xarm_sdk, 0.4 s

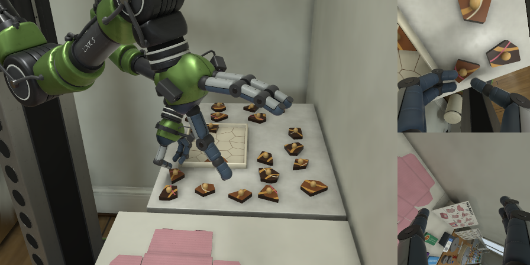R 775 -233 417, 85 -1 -53, 53 1 85, 126, tips 0 -75 146, 12 74 147, -12 74 147. L 346 116 41, 0 3 -100, -5 -100 -3, 21, tips 0 20 130, 12 -18 131, -12 -19 131. Base. Camera 1006 -660 687, -52 71 -47, 82 57 -4
right.set_servo_cartesian([775.0, -233.2, 417.4, 122.1, 0.6, 89.7])
right.set_gripper_position(850)
right.move_thumb(0.0, -74.9, 145.6)
right.move_index(11.5, 73.7, 146.7)
right.move_middle(-11.5, 73.7, 146.7)
left.set_servo_cartesian([345.7, 115.9, 41.3, -178.0, 0.1, -3.1])
left.set_gripper_position(142)
left.move_thumb(0.0, 19.8, 129.5)
left.move_index(11.5, -18.2, 130.9)
left.move_middle(-11.5, -18.6, 130.8)
base.move(0.0, 0.0, 0.0)

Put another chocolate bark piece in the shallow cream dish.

right.set_servo_cartesian([774.9, -233.2, 417.5, 122.1, 0.6, 89.7])
right.move_index(11.5, 73.6, 146.8)
right.move_middle(-11.5, 73.6, 146.8)
left.set_servo_cartesian([346.0, 115.6, 14.6, -178.1, 0.0, -3.0])
left.set_gripper_position(73)
left.move_thumb(0.0, 14.4, 129.5)
left.move_index(11.5, -13.2, 130.9)
left.move_middle(-11.5, -14.1, 130.8)
base.move(0.1, -0.2, 0.0)
